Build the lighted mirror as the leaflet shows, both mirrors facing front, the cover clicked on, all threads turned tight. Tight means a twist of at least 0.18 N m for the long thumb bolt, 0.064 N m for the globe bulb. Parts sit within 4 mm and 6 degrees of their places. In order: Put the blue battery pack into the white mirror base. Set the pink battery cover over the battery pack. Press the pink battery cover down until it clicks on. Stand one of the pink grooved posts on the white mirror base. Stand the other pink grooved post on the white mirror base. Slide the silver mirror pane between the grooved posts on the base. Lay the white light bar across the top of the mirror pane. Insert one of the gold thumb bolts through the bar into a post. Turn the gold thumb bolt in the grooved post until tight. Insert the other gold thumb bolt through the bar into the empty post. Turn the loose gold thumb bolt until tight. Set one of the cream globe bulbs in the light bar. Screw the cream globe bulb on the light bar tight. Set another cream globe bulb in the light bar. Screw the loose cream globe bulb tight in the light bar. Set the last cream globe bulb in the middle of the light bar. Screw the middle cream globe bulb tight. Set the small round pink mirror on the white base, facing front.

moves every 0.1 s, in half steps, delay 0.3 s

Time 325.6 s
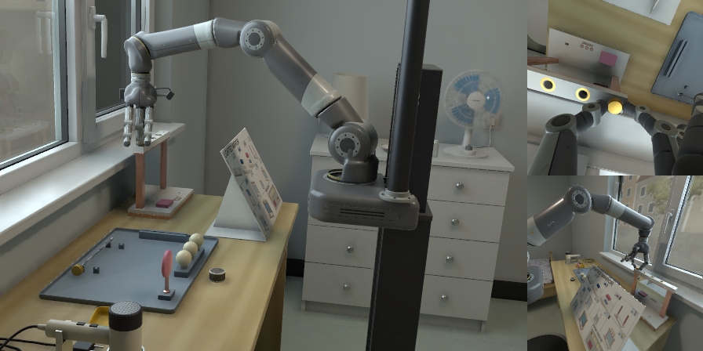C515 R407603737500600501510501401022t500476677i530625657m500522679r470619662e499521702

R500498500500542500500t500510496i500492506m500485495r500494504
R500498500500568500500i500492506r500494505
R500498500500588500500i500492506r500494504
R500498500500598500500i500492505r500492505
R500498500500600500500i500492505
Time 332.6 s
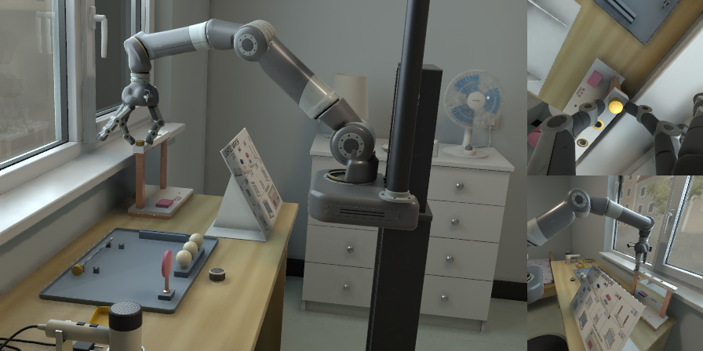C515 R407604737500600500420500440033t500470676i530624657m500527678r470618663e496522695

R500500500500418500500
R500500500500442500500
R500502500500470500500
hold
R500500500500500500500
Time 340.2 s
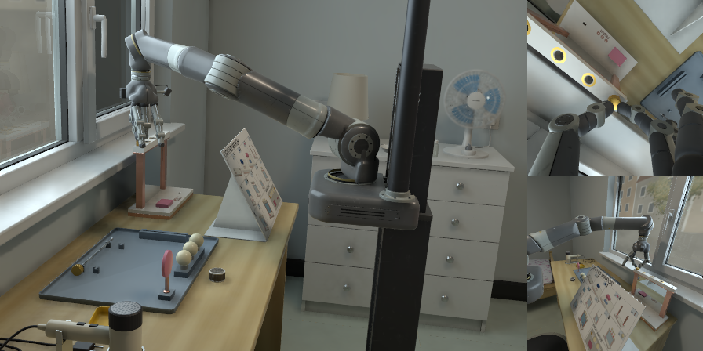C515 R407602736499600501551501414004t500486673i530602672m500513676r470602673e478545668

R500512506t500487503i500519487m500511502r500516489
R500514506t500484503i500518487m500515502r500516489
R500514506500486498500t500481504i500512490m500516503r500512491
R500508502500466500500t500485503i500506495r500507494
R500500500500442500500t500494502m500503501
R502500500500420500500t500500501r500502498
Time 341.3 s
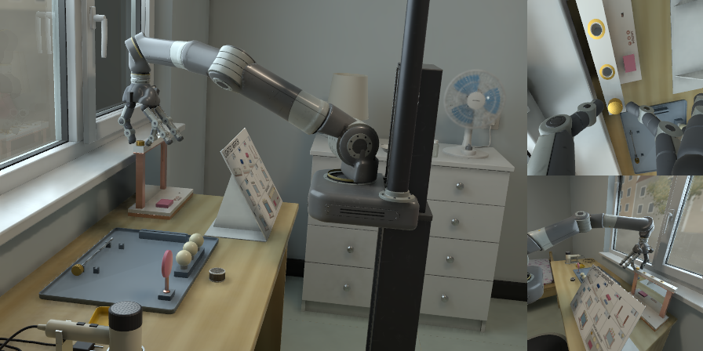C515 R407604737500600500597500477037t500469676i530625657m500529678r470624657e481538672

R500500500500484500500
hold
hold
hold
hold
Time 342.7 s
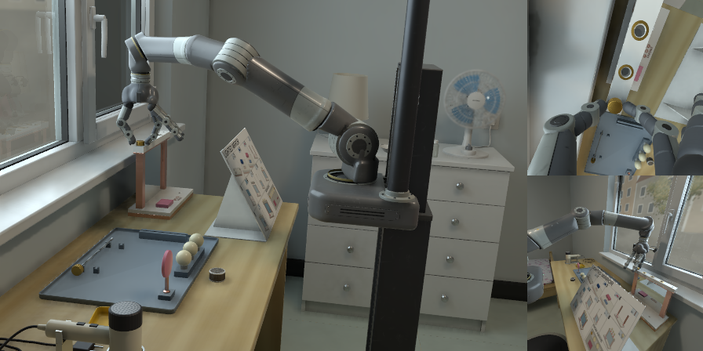C515 R407604737500600500600500510024t500475676i530625657m500523678r470624657e483536674

Rt500521491i500493506m500469485r500493506
Rt500522491i500492506m500468485r500492506
Ri500492506m500468485r500492506
Ri500492506r500492506
Ri500492505r500492505
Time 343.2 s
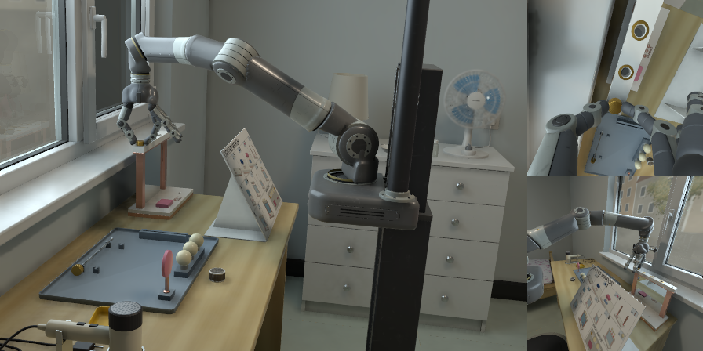C515 R407604737500600500600500510019t500478676i530617663m500520678r470617663e483536674

Ri500492505r500492505
Ri500494504r500492505
Ri500493504r500492504
hold
Ri500498501r500496502
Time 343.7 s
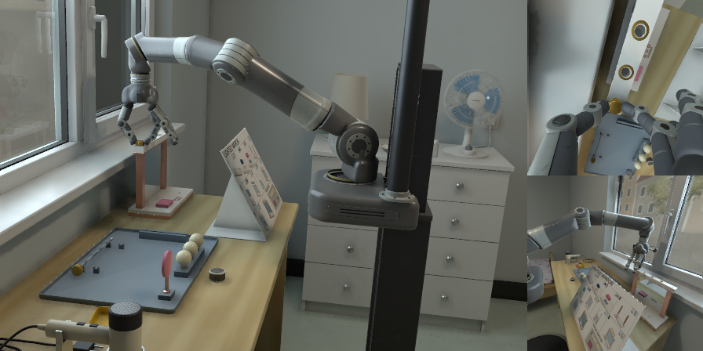C515 R407604737500600500600500510019t500478676i530605671m500520678r470605672e483536674

R500496500i500498501r500495502
hold
hold
R500496500500512500500
R500496500500524500500
R500496500500530500500e494512492
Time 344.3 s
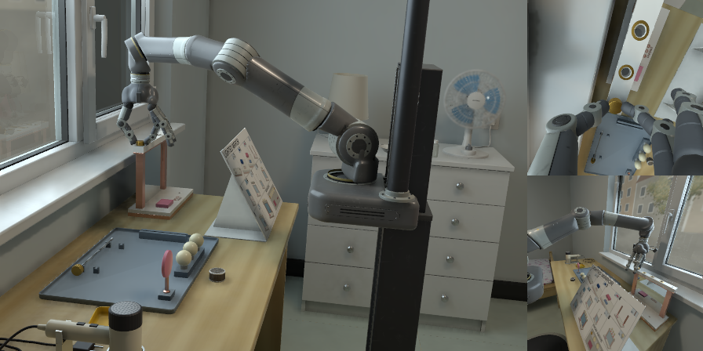C515 R407604737500600500600500510019t500478675i530600675m500520678r470595676e483536674

R502496500500530500500
R500496498500530500500
R500496498500530500500
R500498498500532500500
R500498498500530500500
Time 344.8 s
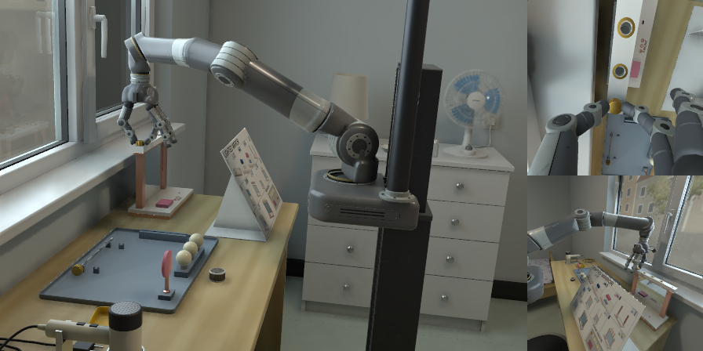C515 R407604737500600500599500487018t500478675i530600675m500520678r470595676e481538672

R500498498500518500500
hold
hold
R500500500500500500500
hold
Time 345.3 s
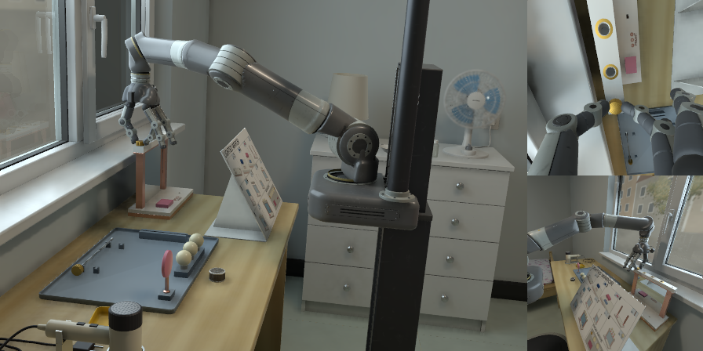C515 R407604738500600501594500466018t500479675i530600675m500520678r470595676e481540671

hold
hold
R500500500500500500500
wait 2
Rt500519492i500499500m500467484
Rm500468485
R500498498t500509497m500484494
R500498496498500500500t500499500i500501500m500500501
R500498496t500498500m500501500
R498498496t500498500m500503500
R498494498t500497499m500503499
R500490500t500492500i500508495m500507499r500510495
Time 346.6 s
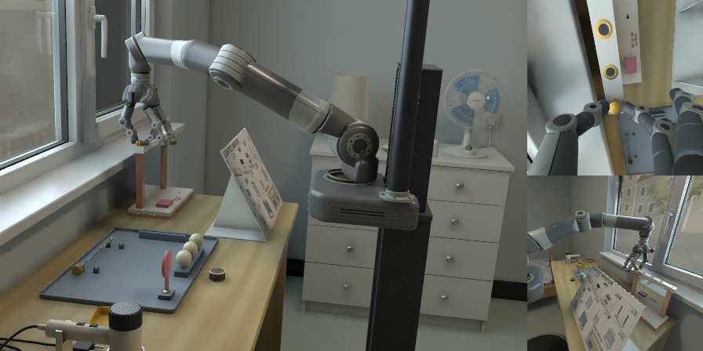C515 R407603737500600500594500467021t500477676i530599675m500522679r470595676e481539672

R502484500i500514491r500519489
R502480500i500519487m500504500r500520488
R500478500i500515489r500518488
R500478502i500511491r500511492
R500484500i500507494r500508494
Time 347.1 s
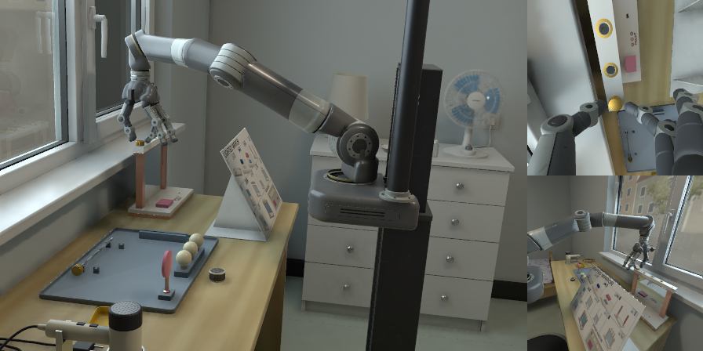C515 R407601737500600500594500467035t500470676i530609669m500529678r470607670e481538672

Rr500505496
hold
Ri500501499r500501499
hold
hold
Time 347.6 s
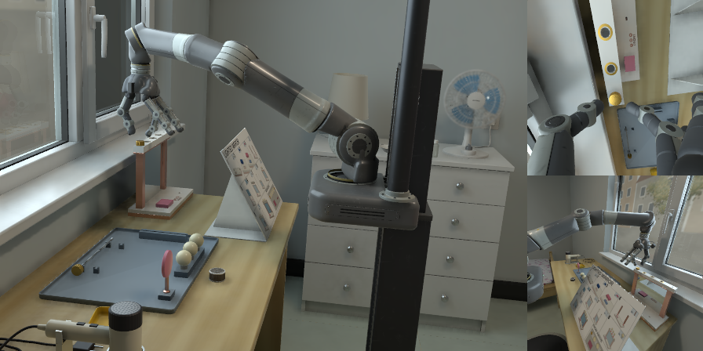C515 R407597737500600500594500467037t500469676i530624657m500529678r470624658e482537673

hold
Rr500502498
hold
R500502500
Rr500503497
R500500500
R500498498500498500500t500505500m500495500r500502498
R501494488502490500500t500512500m500488500
R503492474504480502500t500502500m500499500
R504496460504470506500t500507498i500497503m500490497r500501499
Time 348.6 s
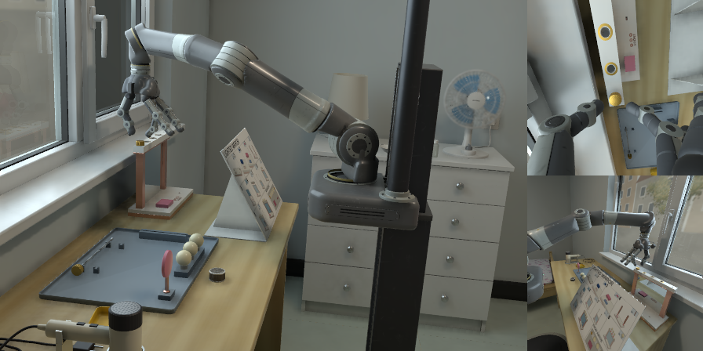C515 R407597737500600500594500467037t500469676i530624657m500529678r470622659e482537673

R502504452506462506500t500504500i500501500m500496500r500503497
R503510444508456508500m500497501
R503512438507450512500t500503501i500501499m500499501
R501510436507448514500t500505498i500499501m500491497r500503498
R499512440509448516500t500513495i500496503m500478491r500499501
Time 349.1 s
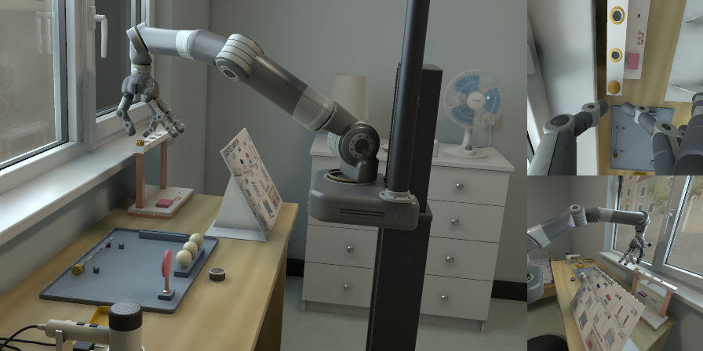C515 R407597728495600503600505493017t500478675i530625657m500519677r470621660e488530660

R497516440511448517500t500504499i500501499m500494498r500502498
R497516436513448517500t500508498i500498501m500491497r500498501
R497518432515448519500t500495503i500504497m500511505r500503497e554466461
R498522426517448517500
R498526416519448513500r500503497
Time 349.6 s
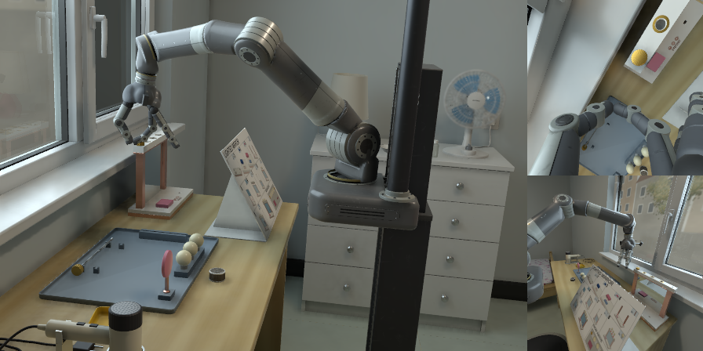C515 R407601710478597505588518543000t500485673i530622660m500507674r470622660e502518647

R498528410522450509500r500503497
R503532406522456505500r500505496
R505536404522460501500t500499500m500501500r500505496
R505540406522462495500r500505496
R507544406522462491500r500504496
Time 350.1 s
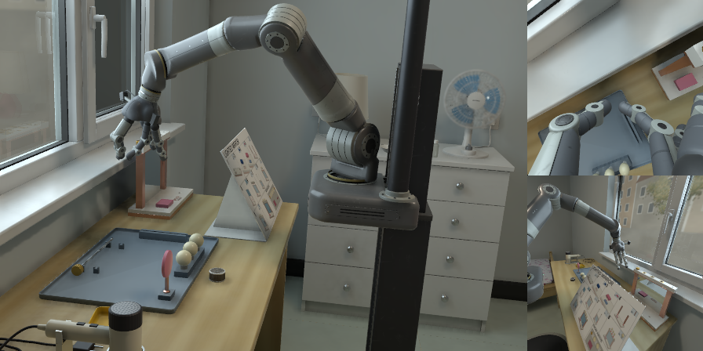C515 R406608688463592507554515583012t500481676i530625657m500517678r470618663e515512638

R507546406523462487500
R509548408523462483500r500503497
R510554414523462481500r500505496
R510558416523460477500r500503497
R510562422523460473500
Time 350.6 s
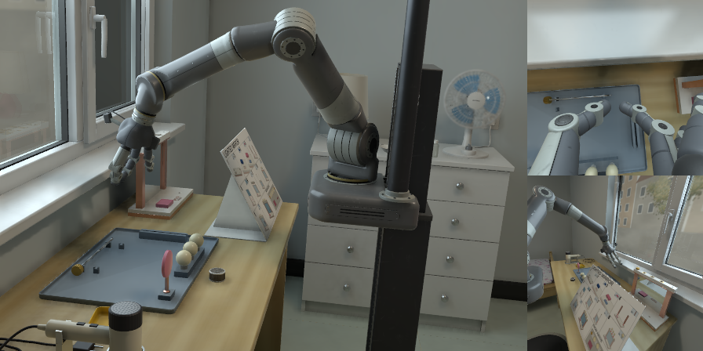C515 R408620661466593514519492598013t500481676i530625657m500517678r470621660e518518625

R510564426523458471500
R509562434521456471500
R505556440519456471500
R503550448518454469500
R500544454517454471500
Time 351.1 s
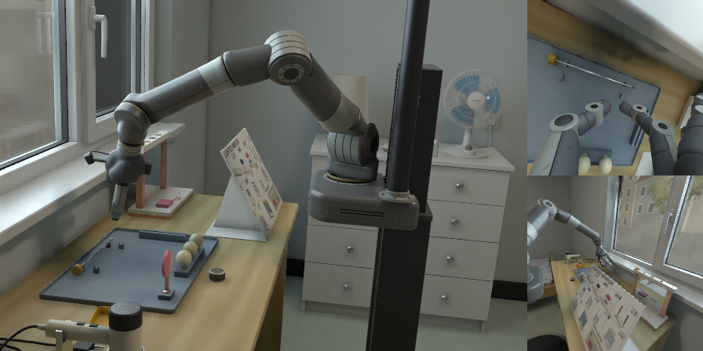C515 R411637640481595525475471592013t500481676i530625657m500517678r470624657e513532614

R496534458515452473500
R492526464515452473500
R488518469515452475500
R485514471513452479500
R485506475511454481500
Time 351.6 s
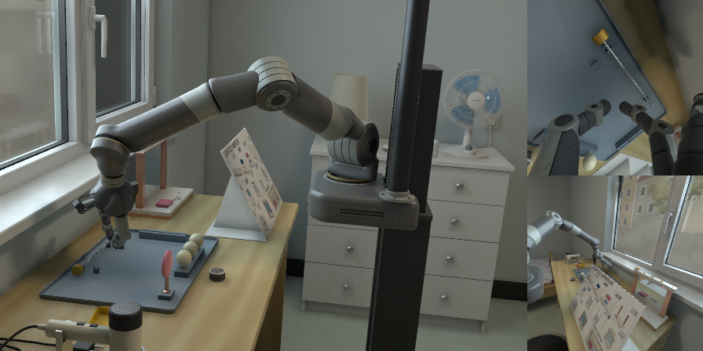C515 R411649626494593536430470565013t500481676i530625657m500517678r470624657e504547611

R485500481511458483500e490528496
R485496485509464486500
R489496487509470488500
R490496494506478492500
R494498496504484494500
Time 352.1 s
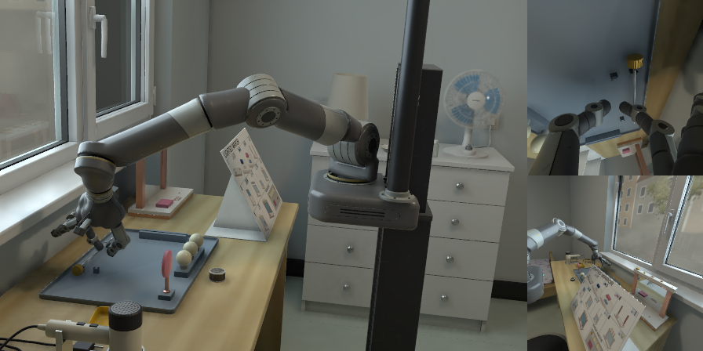C515 R407651620494589545405481525013t500481676i530625657m500517678r470624657e500555611

hold
hold
R500500500500500500500
hold
hold
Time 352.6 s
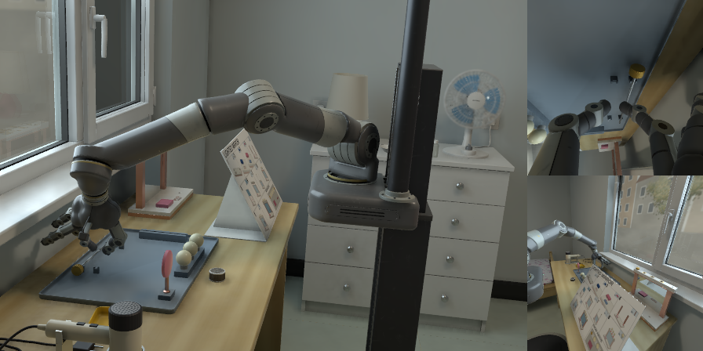C515 R405650618492587548401486509013t500481676i530625657m500517678r470624657e500556611

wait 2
Ri500494505r500492506
Ri500489509r500488509
Ri500488509r500488509
Ri500490507r500491507
Ri500492505r500493505
Ri500494504
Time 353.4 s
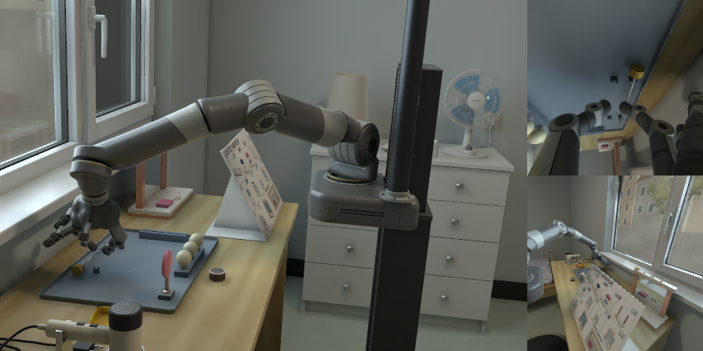C515 R405650618492587548401486509013t500481676i530616664m500517678r470614665e500556611

hold
hold
hold
R490506503
R478512505
R470518505500502502500
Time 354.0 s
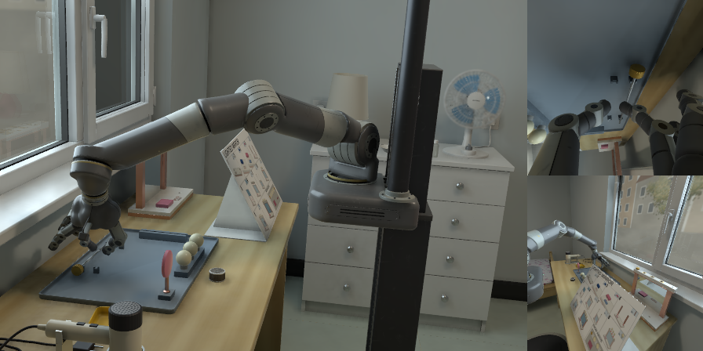C515 R405650618492587548401486509013t500481676i530607670m500517678r470608670e500556611

R468518504
R468518504
R472520507
R482522503
R492522500
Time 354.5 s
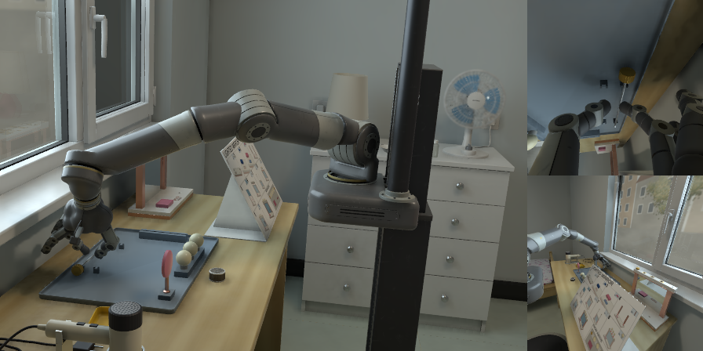C515 R398654619492587548402486510013t500481676i530607670m500517678r470607670e493566615

R498520500
R500516502
hold
hold
R500500500
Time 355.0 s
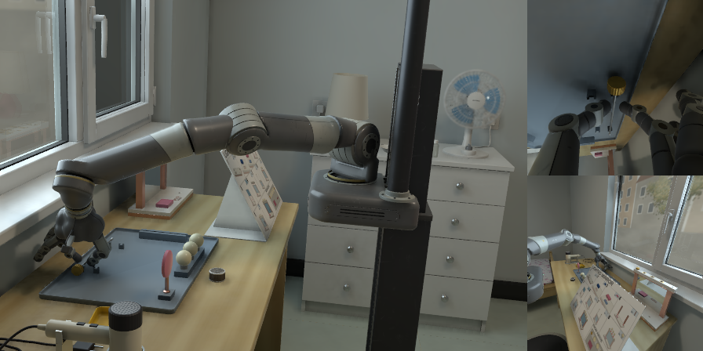C515 R395660620492587548402486510013t500481676i530607670m500517678r470607670e490572616

hold
Rt500501500m500490498
Rt500517494m500488495
Rt500520492m500488495
Rt500519492m500488494
Rt500519491
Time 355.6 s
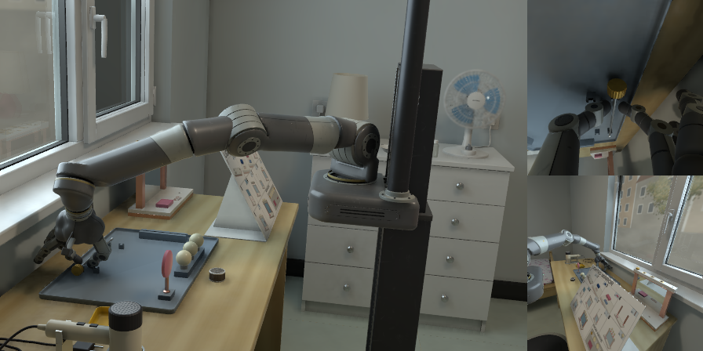C515 R395660620492587548402485510003t500484675i530607670m500510676r470607670e490572616

Rt500519490m500487494
hold
Rt500516491m500485493
Rt500513493m500483493
Rt500510495
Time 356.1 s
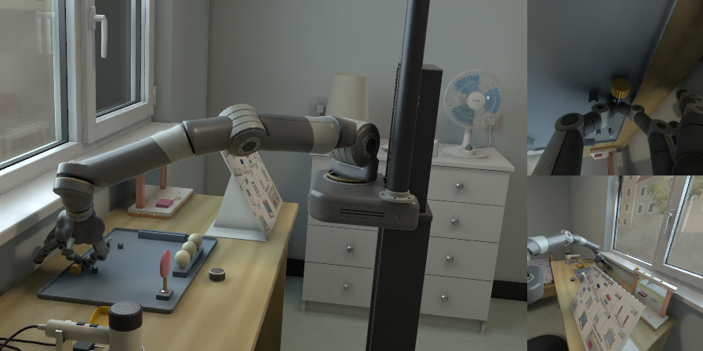C515 R395660620492587548402485510000t500494672i530607670m500514677r470607670e490571616

hold
hold
R502504500
R506504500
R508504500
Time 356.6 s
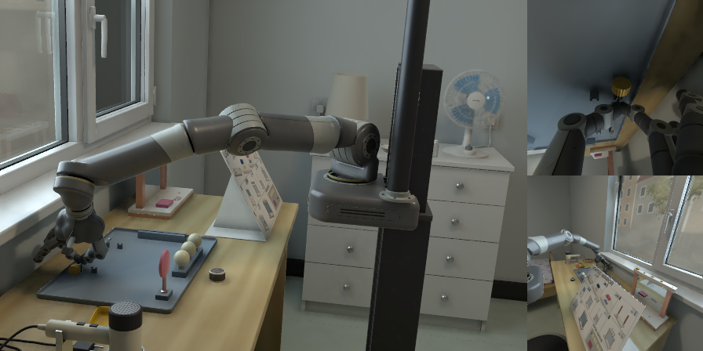C515 R395660620492587548402485509000t500500669i530607670m500513677r470607670e490571616

R510504498
R510504498
R512504499
R512504497
R510504498
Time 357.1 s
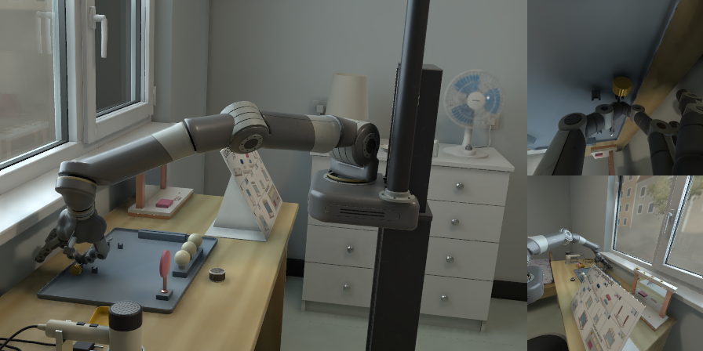C515 R396660620491587548402485509000t500501668i530607670m500514677r470607670e492569615

hold
hold
R502500500
R502496500
R502490500
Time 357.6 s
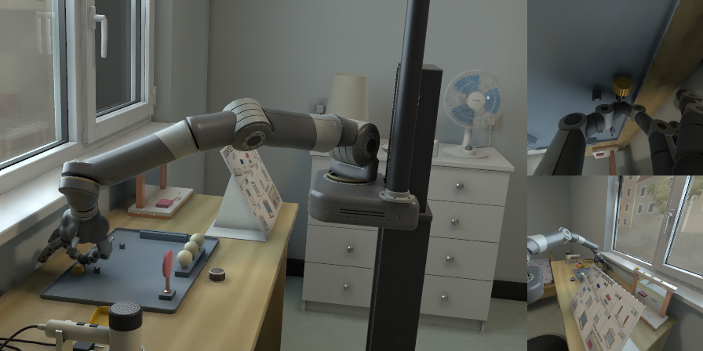C515 R398660619491587548402485509000t500501668i530607670m500516678r470607670e493568614

R502482500
R502478498
R504478498
R506482500
R504486500
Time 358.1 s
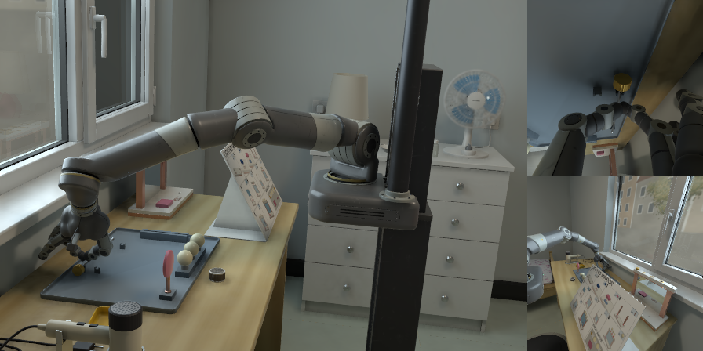C515 R398656619492587548402485509000t500501668i530607670m500516678r470607670e493565614

R502492500
hold
hold
Rt500482506i500516489m500502500r500515489
Rt500479507m500503500
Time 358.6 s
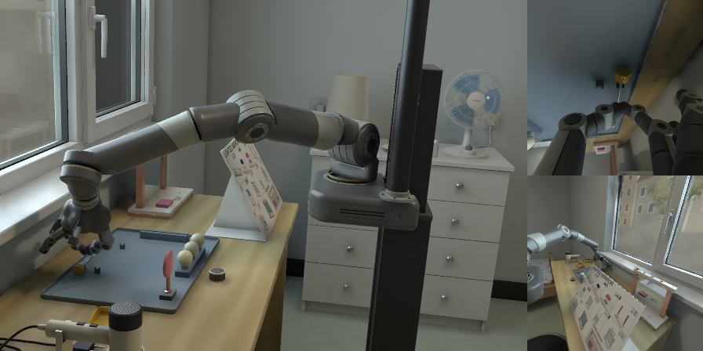C515 R399653619492587548402485510000t500501668i530607670m500516678r470607670e495563614

Rt500480506i500513490r500514490
R500498500i500506495r500507494
Rt500495502r500503497
hold
Rt500500501
Rt500501500m500499500
